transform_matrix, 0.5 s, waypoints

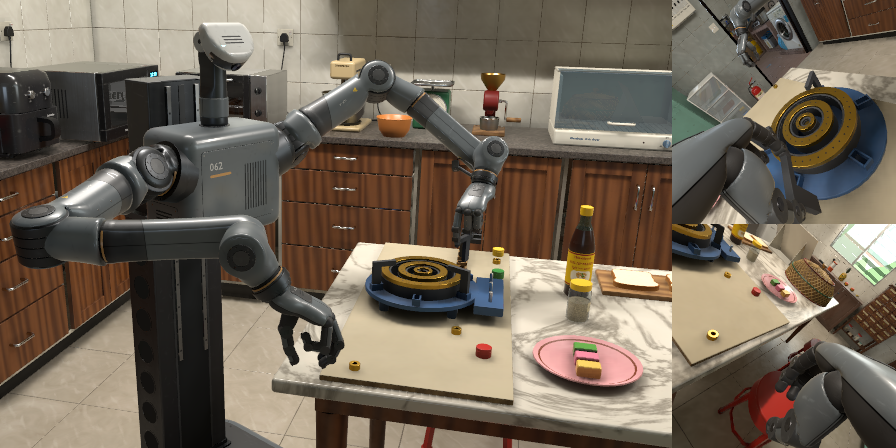R 564 -250 123, 0 -1 -100, 71 70 0, 30, tips 17 23 123, 26 70 125, 6 70 124, -13 40 66. L 469 428 147, 0 1 -100, -20 98 1, 31, tips 16 -14 124, 26 -79 125, 6 -45 64, -14 -43 56. Base. Camera 1270 -1042 681, -61 74 -29, 77 64 2
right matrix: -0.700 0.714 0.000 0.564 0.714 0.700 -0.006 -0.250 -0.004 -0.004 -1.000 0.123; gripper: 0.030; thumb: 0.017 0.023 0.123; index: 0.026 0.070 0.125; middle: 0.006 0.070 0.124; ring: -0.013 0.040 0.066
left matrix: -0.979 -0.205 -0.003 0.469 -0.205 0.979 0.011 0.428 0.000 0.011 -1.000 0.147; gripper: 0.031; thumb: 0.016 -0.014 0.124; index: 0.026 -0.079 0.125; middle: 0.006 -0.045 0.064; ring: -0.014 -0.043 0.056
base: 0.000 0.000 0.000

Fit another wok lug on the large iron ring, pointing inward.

right matrix: -0.700 0.714 0.000 0.564 0.714 0.700 -0.005 -0.250 -0.003 -0.003 -1.000 0.123; gripper: 0.031; thumb: 0.016 0.023 0.123; ring: -0.013 0.040 0.067
left matrix: -0.957 0.290 -0.002 0.487 0.290 0.957 0.008 0.388 0.005 0.007 -1.000 0.152; gripper: 0.016; thumb: 0.023 -0.049 0.115; index: 0.023 -0.043 0.114
